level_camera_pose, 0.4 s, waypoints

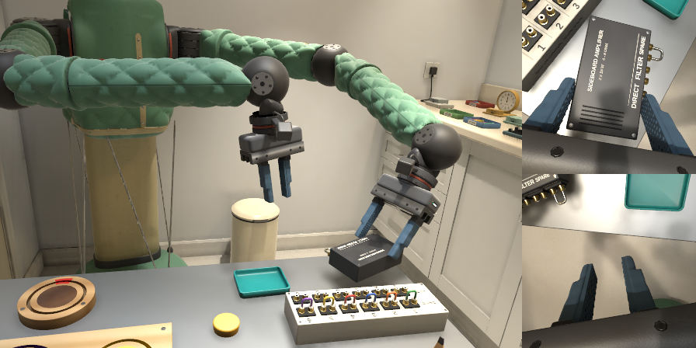R 47 290 706, 17 98 -5, -86 13 -49, 28. L 236 358 657, -49 82 -31, -55 -1 83, 70. Camera 428, 2 34 94, 100 -5 0
R512572427517598495414513451028 L559589414451582469445499583070

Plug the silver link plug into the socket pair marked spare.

R511572427517598495414513451028 L559596415451582469445498583060
